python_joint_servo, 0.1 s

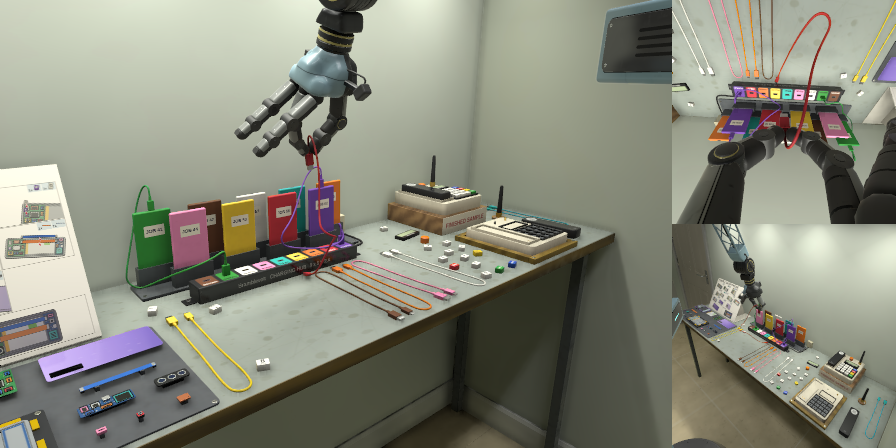R joints -62 42 -11 110 5 8 -75, 514 555 1110, 29 21 -93, -57 82 1, 1, tips 0 -11 176, 30 127 155, 0 13 178, -30 128 153. Torso joints 768. Base. Camera -398 589 1231, 95 -9 -29, -9 -100 0
arm.servo_j([-1.083, 0.735, -0.198, 1.923, 0.094, 0.141, -1.302])
arm.gripper.move(0.001)
arm.move_thumb(0.000, -0.011, 0.176)
arm.move_index(0.030, 0.127, 0.155)
arm.move_middle(0.000, 0.013, 0.178)
arm.move_ring(-0.030, 0.128, 0.153)
torso.move(0.768)
base.move(0.000, 0.000, 0.000)

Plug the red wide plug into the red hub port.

arm.servo_j([-1.094, 0.625, -0.232, 1.900, 0.130, 0.339, -1.362])
arm.gripper.move(0.000)
arm.move_thumb(0.000, -0.006, 0.173)
arm.move_middle(0.000, 0.005, 0.175)
arm.move_ring(-0.030, 0.129, 0.153)
